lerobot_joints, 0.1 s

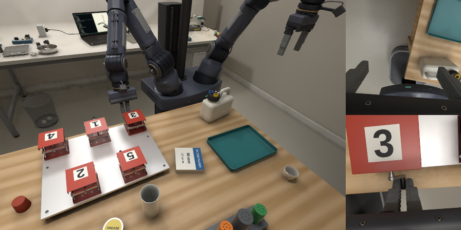R joints -15 -23 -70 131 -34 34 -31, 201 -457 49, 27 -2 -96, -11 -99 -1, 8. L joints -27 29 -1 54 -18 105 22, 488 117 349, 0 0 -100, 0 -100 0, 110. Torso joints 438. Base. Camera 811 -661 556, -63 47 -62, 56 83 6
{"right_j1.pos": -15.0, "right_j2.pos": -22.7, "right_j3.pos": -70.2, "right_j4.pos": 130.6, "right_j5.pos": -33.8, "right_j6.pos": 34.3, "right_j7.pos": -30.7, "right_grip.pos": 7, "left_j1.pos": -26.6, "left_j2.pos": 29.4, "left_j3.pos": -0.8, "left_j4.pos": 53.9, "left_j5.pos": -18.2, "left_j6.pos": 105.1, "left_j7.pos": 22.4, "left_grip.pos": 100, "t1.pos": 438.4, "forward.pos": 0.0, "left.pos": 0.0, "turn_left.pos": 0.0}

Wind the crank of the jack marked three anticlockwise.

{"right_j1.pos": -12.7, "right_j2.pos": -24.1, "right_j3.pos": -66.7, "right_j4.pos": 128.6, "right_j5.pos": -33.5, "right_j6.pos": 37.7, "right_j7.pos": -31.1, "right_grip.pos": 6, "left_j1.pos": -26.6, "left_j2.pos": 29.4, "left_j3.pos": -0.8, "left_j4.pos": 53.9, "left_j5.pos": -18.2, "left_j6.pos": 105.0, "left_j7.pos": 22.5, "left_grip.pos": 100, "t1.pos": 438.5, "forward.pos": 0.0, "left.pos": -0.1, "turn_left.pos": 0.0}
